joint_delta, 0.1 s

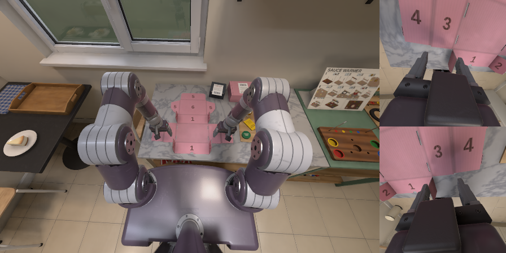R joints 4 23 53 88 29 20 -32, 391 -179 103, -1 16 -99, 0 -99 -16, 71. L joints 3 25 48 93 32 18 -33, 389 170 104, -1 -16 -99, 1 -99 16, 71. Torso joints 778. Base. Camera 10 2 857, 50 1 -86, 3 -100 0

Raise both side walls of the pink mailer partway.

R548573443462391511558507 L549577435468379510569506 B500500500
